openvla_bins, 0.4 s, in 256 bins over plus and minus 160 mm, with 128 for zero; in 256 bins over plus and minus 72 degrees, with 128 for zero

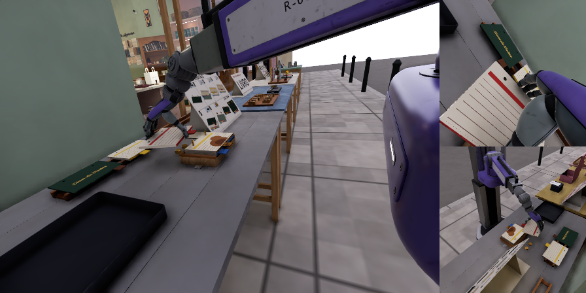R -174 -32 647, 17 83 53, -98 8 18, 93, tips 16 -18 118, 21 112 114, 4 111 119, -13 111 116, -28 102 98. Base. Camera 1107, -12 -91 -39

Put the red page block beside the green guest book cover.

50 150 99 124 106 119 255 127 128 128 128 128 128 128 128 129 129 127 128 128 128 128 128 128 128
